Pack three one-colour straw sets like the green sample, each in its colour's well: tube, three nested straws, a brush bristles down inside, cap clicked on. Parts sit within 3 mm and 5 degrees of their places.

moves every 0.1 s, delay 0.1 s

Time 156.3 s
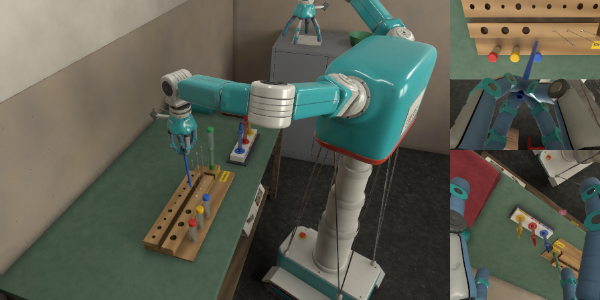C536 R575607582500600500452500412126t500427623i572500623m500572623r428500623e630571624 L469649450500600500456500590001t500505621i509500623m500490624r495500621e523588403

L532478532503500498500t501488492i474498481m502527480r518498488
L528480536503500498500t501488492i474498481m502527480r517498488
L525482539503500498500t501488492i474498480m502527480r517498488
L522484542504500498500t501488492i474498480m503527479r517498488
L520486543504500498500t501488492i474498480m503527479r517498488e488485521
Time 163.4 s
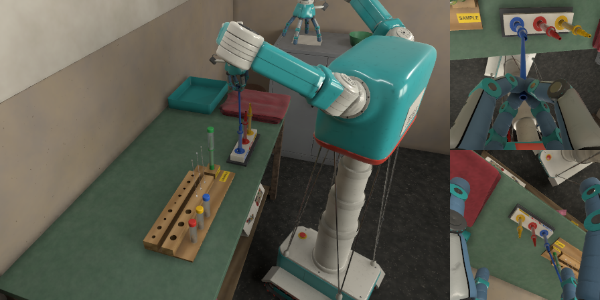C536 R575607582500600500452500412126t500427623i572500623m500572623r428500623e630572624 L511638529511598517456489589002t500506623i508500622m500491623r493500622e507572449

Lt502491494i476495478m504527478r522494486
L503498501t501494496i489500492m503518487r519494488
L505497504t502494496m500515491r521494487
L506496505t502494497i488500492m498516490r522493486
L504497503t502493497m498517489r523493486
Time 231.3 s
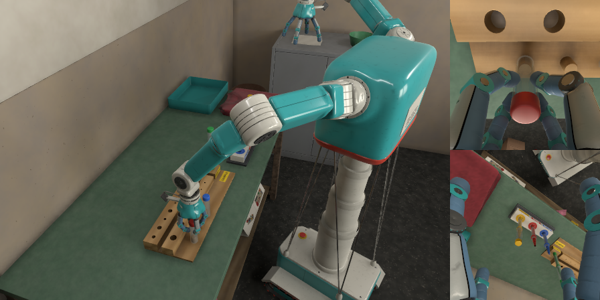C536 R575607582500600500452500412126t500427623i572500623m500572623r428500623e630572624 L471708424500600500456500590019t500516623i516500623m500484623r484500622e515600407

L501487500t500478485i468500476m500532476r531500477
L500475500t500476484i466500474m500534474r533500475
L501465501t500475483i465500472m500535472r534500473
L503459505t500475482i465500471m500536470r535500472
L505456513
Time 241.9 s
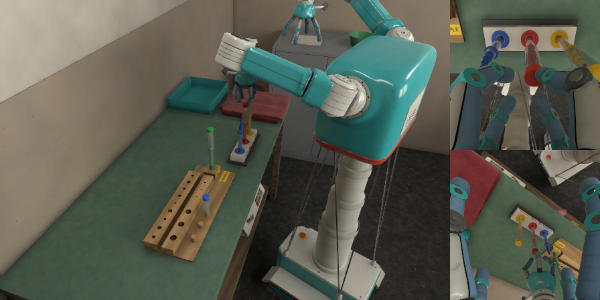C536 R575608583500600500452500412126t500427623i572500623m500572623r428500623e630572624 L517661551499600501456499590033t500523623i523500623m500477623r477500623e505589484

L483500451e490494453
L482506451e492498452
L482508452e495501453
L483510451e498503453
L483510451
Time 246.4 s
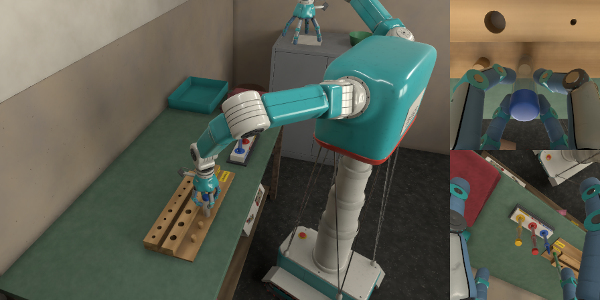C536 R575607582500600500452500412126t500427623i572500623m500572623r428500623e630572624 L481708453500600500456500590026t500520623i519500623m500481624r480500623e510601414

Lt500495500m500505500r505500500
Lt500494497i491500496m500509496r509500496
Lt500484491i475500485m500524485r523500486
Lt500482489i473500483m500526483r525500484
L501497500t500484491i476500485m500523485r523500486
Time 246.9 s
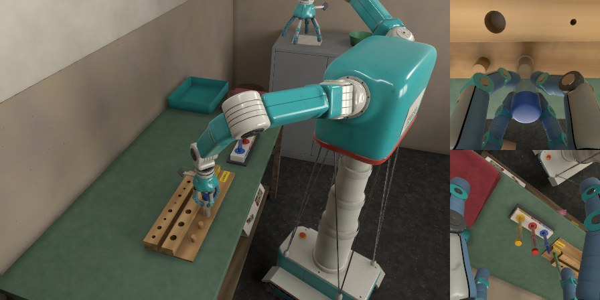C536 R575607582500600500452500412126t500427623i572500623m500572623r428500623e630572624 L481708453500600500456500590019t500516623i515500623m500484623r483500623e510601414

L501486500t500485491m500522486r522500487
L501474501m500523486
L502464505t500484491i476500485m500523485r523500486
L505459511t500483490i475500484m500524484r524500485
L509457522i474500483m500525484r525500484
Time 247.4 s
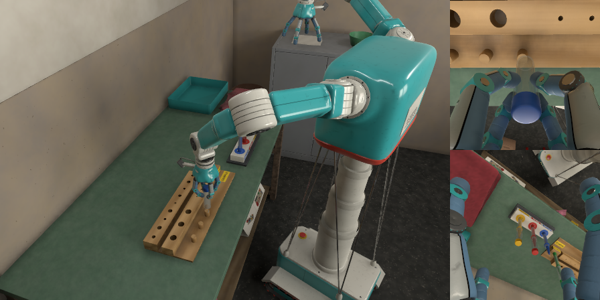C536 R575607582500600500452500412126t500427623i572500623m500572623r428500623e630572624 L481696454499600500456500590018t500516622i515500623m500484623r483500623e514597410

L513458532
L516461538
L517464541
L517466542
L517466543e488489524
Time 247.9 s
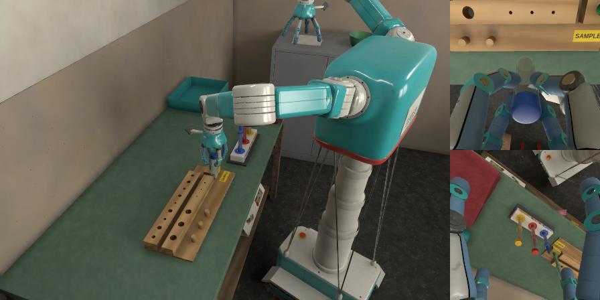C536 R575607582500600500452500412126t500427623i572500623m500572623r428500623e630572624 L488678470499600500456500590018t500516622i515500622m500485623r483500623e514592411

L518468543t500482490m501525484
L518468544
L518470544
L517470545
L518472546
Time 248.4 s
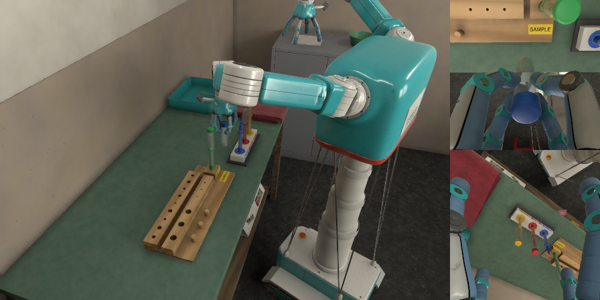C536 R575607582500600500452500412126t500427623i572500623m500572623r428500623e630572624 L497661494499600500456500590018t500516622i515500622m500485623r483500623e507587426

L519473547e492487544
L520477548e495486547
L520481549
L521489551
L520498549
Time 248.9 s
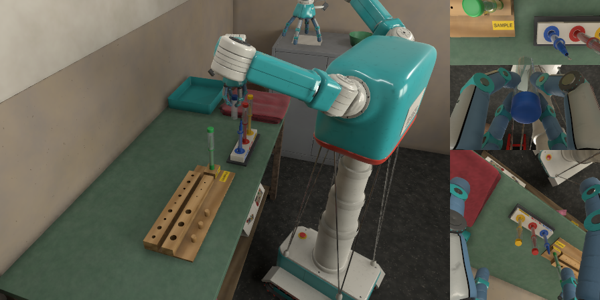C536 R575607582500600500452500412126t500427623i572500623m500572623r428500623e630571624 L506648520500600500456500590018t500516622i515500622m500485623r483500623e503580449

L516510538t500483490m501525484
L511516525m501525484
L505512511m501525484
Lm501525484
L501499499m501525484
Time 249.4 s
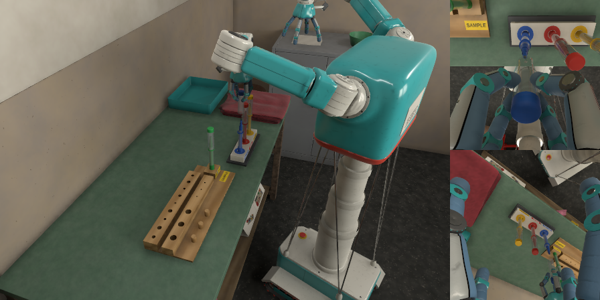C536 R574607582500600500452500412126t500427623i572500623m500572623r428500623e630572624 L513653538500600500456500590018t500516622i515500622m500485623r483500623e503582468

Lm501525484
Lm502525484
Lm502525484
Lm502525484
L500498499m502525484
Lm502525484
Lm502525484
Lm502525484
Lm502525484
L501501499m502525484
L502504498m502525484
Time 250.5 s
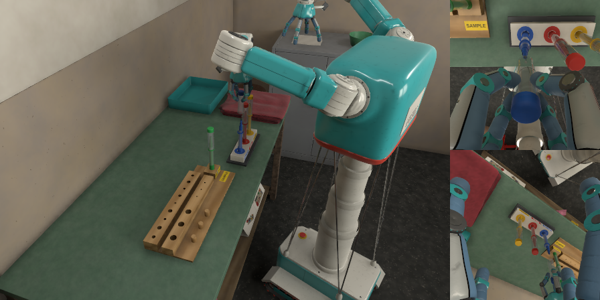C536 R575607582500600500452500412126t500427623i572500623m500572623r428500623e630572624 L513652538500600500456500590018t500516622i515500622m500485623r483500623e503582468

L502512498m502525484
L502520499m502525484
L501526499m502525484e498509506
L501529499m502525484
L501527499m502525484
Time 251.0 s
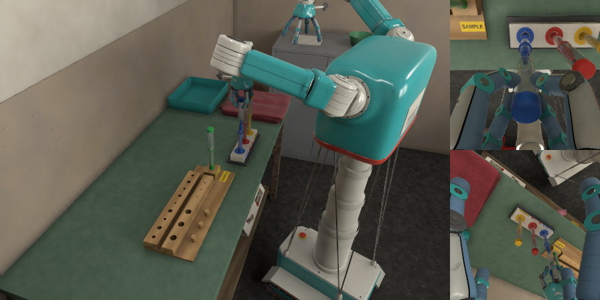C536 R575607582500600500452500412126t500427623i572500623m500572623r428500623e630572624 L513661538500600500456500590018t500516622i515500622m500485623r483500623e502586470

L501522499m502525484r525501484
L500514499m502525484r525501484
Lm502525484r525501484
L501500499m502525484r525501484
Lm502525484r525501484
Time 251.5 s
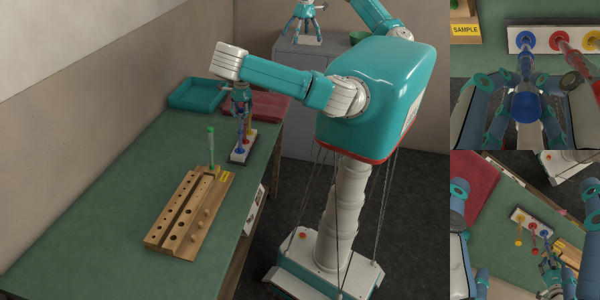C536 R574607582500600500452500412126t500427623i572500623m500572623r428500623e630572624 L513671537500600500456500590018t500516622i515500622m500485623r483500623e501591472

Li474501483m503525484r525501484
L500499500i474501483m503525484r525501484
L500500500i474501483m503525484r525501484
L501502500i474501483m503525484r525501484
L501504500i474501483m503525484r525501484
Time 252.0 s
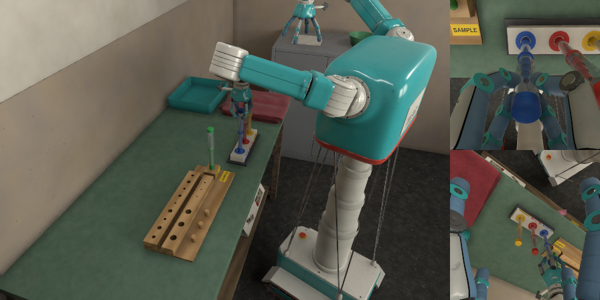C536 R575607582500600500452500412126t500427623i572500623m500572623r428500623e630572624 L513672538500600500456500590018t500516622i515500622m500485623r483500623e501591472

L500505500i474501483m503525484r525501484
L500506500i474501483m503525484r525501484
L501507500i474501483m503525484r525501484
L501508499i474501483m503525484r525501484
L501510498t501481488i472501481m503527481r527501482
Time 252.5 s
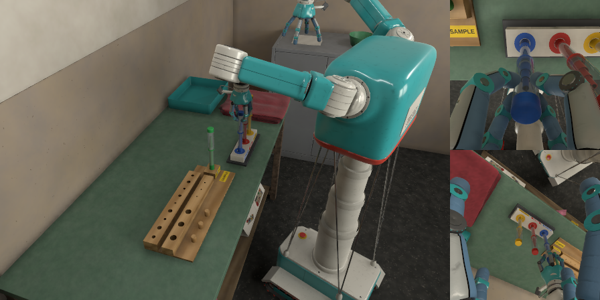C536 R575607582500600500452500412126t500427623i572500623m500572623r428500623e630572624 L513675538500600500456499590018t500516622i515500622m500485623r484500622e500593473

L500514498t501478486i469501477m503531477r531501478
L500515498t500475483i465500472m500534472r534500473
Lt500473481i463500469m500537469r537500470
L500509496t500473480i463500468m500537469r537500469
L500501496
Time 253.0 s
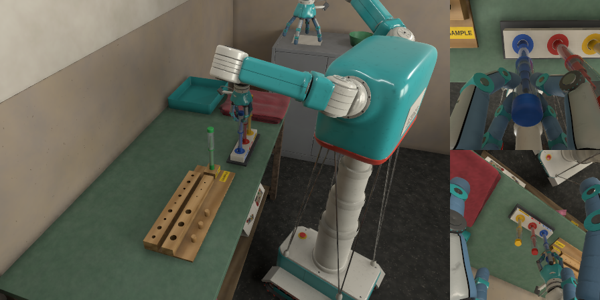C536 R575607582500600500452500412126t500427623i572500623m500572623r428500623e630572624 L513676539499600501456498590017t500516622i515500621m500485621r484500621e500594473

L500495497
L500492498
L501491499t500475482i465500471m500535471r535500472
Lt500480488i471500480m500529480r529500481
Lr528500481
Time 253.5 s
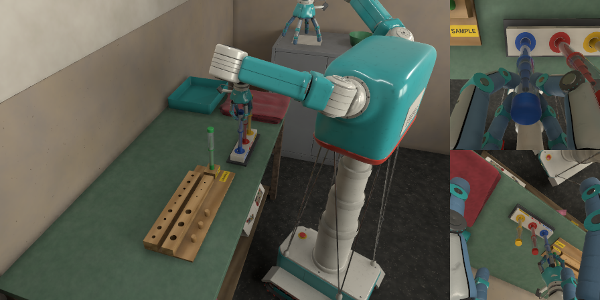C536 R575607582500600500452500412126t500427623i572500623m500572623r428500623e630572624 L513674538500600500456500590018t500516622i515500622m500485622r484500622e500592472

hold
Lt500480488
hold
L500500500500500501500
L499502500500500502500
L500504500
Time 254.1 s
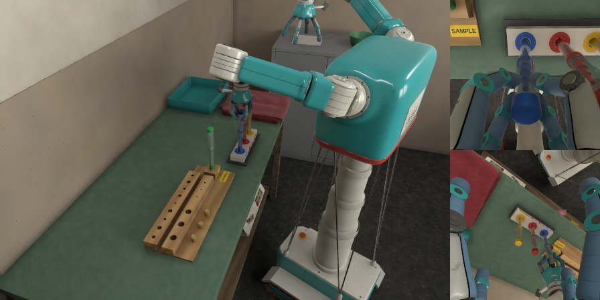C536 R575607582500600500452500412126t500427623i572500623m500572623r428500623e630572624 L513674538499600500456499590018t500516622i515500622m500485622r484500622e500592472

L501503499
hold
hold
Lt500477485i468500475m500532475r532500476
Lt500475483i465500471m500535471r535500472
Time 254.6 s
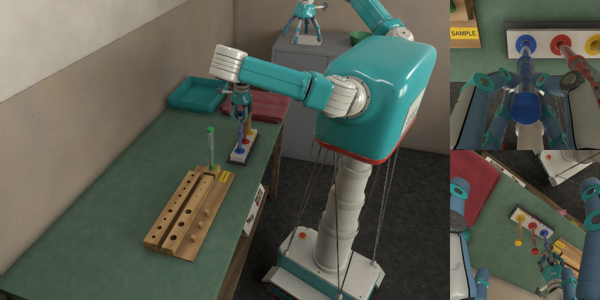C536 R575607582500600500452500412126t500427623i572500623m500572623r428500623e630572624 L513675538498600500456499590018t500516622i515500622m500485622r484500622e500593473

Lt500486493i480500488m500520488r520500489
Lt500501500i500500501m500500501r500500501
Lt500502500i501500500m500499500r499500500
Lt500503500i502500500m500498500r498500500
Lt500503499i503500499m500497499r497500499
Lt500507500i509500500m500492500r493500500
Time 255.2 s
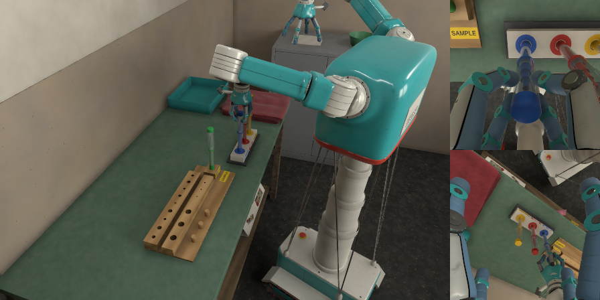C536 R575607582500600500452500412126t500427623i572500623m500572623r428500623e630572624 L513675538498600500456499590023t500519623i517500623m500482623r481500623e500593473

Li509500500m500492500r492500500
Lt500505501r494500501
hold
hold
L501492500
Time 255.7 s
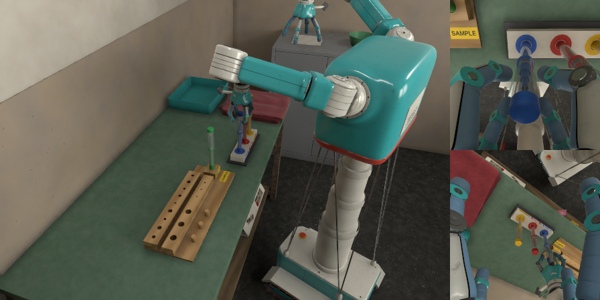C536 R575607582500600500452500412126t500427623i572500623m500572623r428500623e630572624 L513675538498600500456499590038t500526623i526500623m500475623r474500623e500593473

L501481500
L500470499
L500465498
L497465493500500499500e503482487
L493468485e502484480
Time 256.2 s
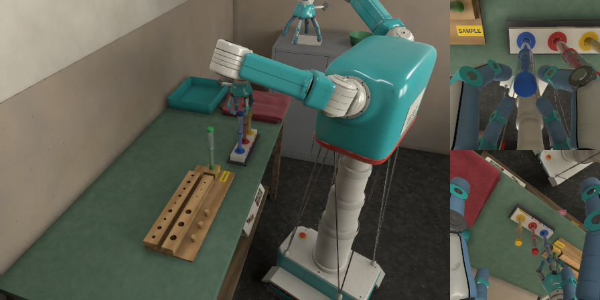C536 R575607582500600500452500412126t500427623i572500623m500572623r428500623e630572624 L512667538498600500456499590039t500526623i527500623m500474623r474500623e501588470

L490474481500500499500e501488476
L490480481
L493486486
hold
hold
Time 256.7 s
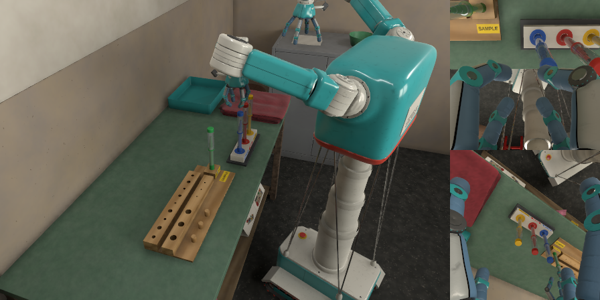C536 R575607582500600500452500412126t500427623i572500623m500572623r428500623e630571624 L508653530499600501456499590039t500526623i527500623m500474623r474500623e502582459

L500499500
hold
hold
hold
hold
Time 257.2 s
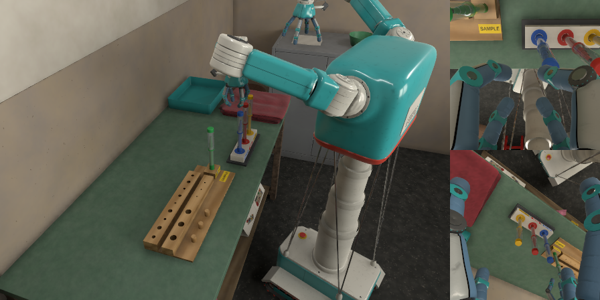C536 R575607582500600500452500412126t500427623i572500623m500572623r428500623e630571624 L508652529499600500456499590039t500526623i527500623m500474623r474500623e502582459

hold
hold
hold
hold
hold
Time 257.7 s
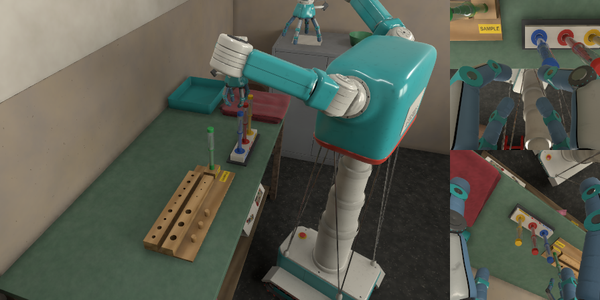C536 R575607582500600500452500412126t500427623i572500623m500572623r428500623e630571624 L508653529499600500456499590039t500526623i527500623m500474623r474500623e502582459

done
